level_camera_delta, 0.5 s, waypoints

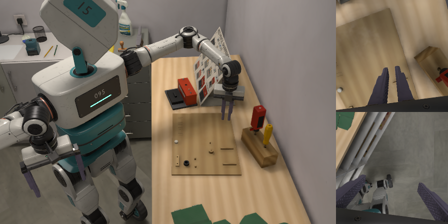R -352 792 615, 0 100 0, -90 0 -44, 128. L 244 965 1115, 0 100 -1, 98 0 -20, 16. Base. Camera 1094, -2 64 77, 100 3 0

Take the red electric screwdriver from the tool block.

R500500500 L571488496500459501552 B500500500
